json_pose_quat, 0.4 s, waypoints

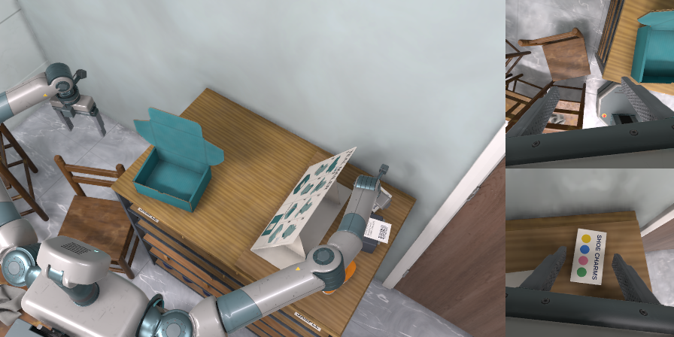R 828 -635 53, 46 -22 -86, -43 -90 0, 82. L 558 383 266, 0 0 -100, 19 -98 0, 110. Base. Camera -100 -523 1544, 49 21 -85, 39 -92 0
{"right": {"position": [0.828, -0.635, 0.053], "rotation": [0.058, 0.942, -0.212, 0.255], "gripper": 0.082}, "left": {"position": [0.558, 0.383, 0.266], "rotation": [0.000, 0.995, 0.097, 0.001], "gripper": 0.110}, "base": [0.000, 0.000, 0.000]}

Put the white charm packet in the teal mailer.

{"right": {"position": [0.829, -0.635, 0.033], "rotation": [0.057, 0.942, -0.212, 0.255], "gripper": 0.077}}
